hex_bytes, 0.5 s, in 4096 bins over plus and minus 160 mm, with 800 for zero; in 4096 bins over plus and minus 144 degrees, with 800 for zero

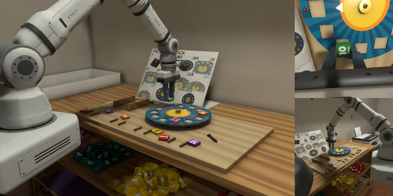R 87 312 1125, 1 100 0, -65 0 -76, 31. Base. Camera 1201, -1 27 96, 100 3 0

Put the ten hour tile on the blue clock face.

7E57EE8A47FD802810CF0800800800
